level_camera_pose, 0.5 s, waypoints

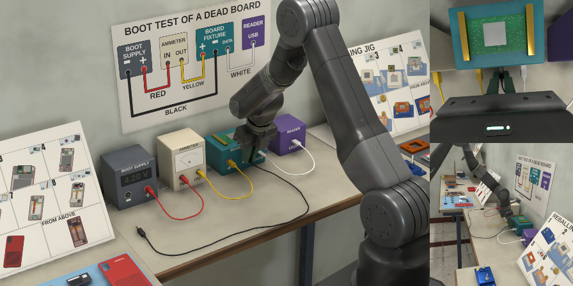R 72 916 1617, -18 94 29, 85 0 52, 11. Camera 968, -1 47 88, 100 3 0
R518729654482594529585500552011

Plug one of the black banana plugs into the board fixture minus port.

R518729654482594529585500552028
